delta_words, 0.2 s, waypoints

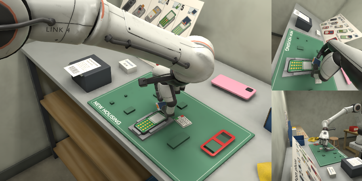R 83 554 665, 2 100 6, -20 -5 98, 16, tips 24 40 155, 25 90 156, 9 64 92, -15 60 82, -31 59 74. Camera 602, 0 60 80, 100 1 0

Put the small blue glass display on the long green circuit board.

R left 10 down 5 near 16 ccw 12 close 15t500504498i501496498m500500500r500500500l501500500
